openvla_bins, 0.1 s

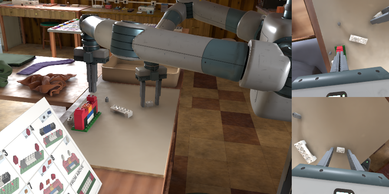R 18 26 1297, -4 92 40, 93 -12 36, 58. L -216 -32 1177, -4 93 37, 98 11 -18, 2. Base. Camera 580, 3 -91 -41

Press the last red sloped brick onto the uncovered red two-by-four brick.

128 128 128 128 128 128 115 128 128 128 128 128 128 12 128 128 128
